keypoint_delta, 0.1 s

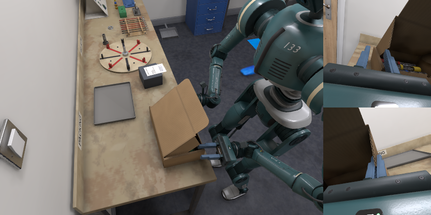R 39 726 653, -96 -24 -13, -16 8 98, 2. L 146 742 385, -98 -17 -13, -13 -3 99, 35. Base. Camera 849, -2 77 64, 100 2 0

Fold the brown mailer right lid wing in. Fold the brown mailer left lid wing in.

R500503498498508502499507493 L502496447505509543487506533 B500500500
